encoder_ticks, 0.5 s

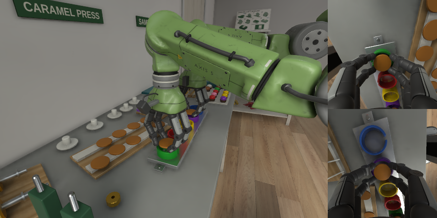R joints -19 -22 63 59 135 126 -19, 446 -76 50, 0 0 -100, -99 12 0, 28, tips 18 -22 146, 18 22 146, -18 22 146, -18 -22 147. L joints -10 -20 44 85 127 139 -50, 422 140 49, 0 0 -100, 99 -11 0, 30, tips 18 23 146, 18 -22 146, -18 -22 146, -18 22 146. Torso joints 750. Base. Camera 226 461 298, 49 -78 -39, -85 -52 -3
1836,1803,2770,2723,3588,3481,1833,28,18,-22,146,18,22,146,-18,22,146,-18,-22,147,1937,1822,2546,3011,3489,3629,1479,30,18,23,146,18,-22,146,-18,-22,146,-18,22,146,750,0,0,2048

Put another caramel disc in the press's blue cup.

1830,1839,2786,2691,3565,3516,1817,40,18,-28,146,18,28,146,-18,29,146,-18,-29,147,1961,1827,2592,2983,3455,3675,1420,40,18,28,146,18,-28,146,-18,-28,146,-18,28,146,750,0,0,2048
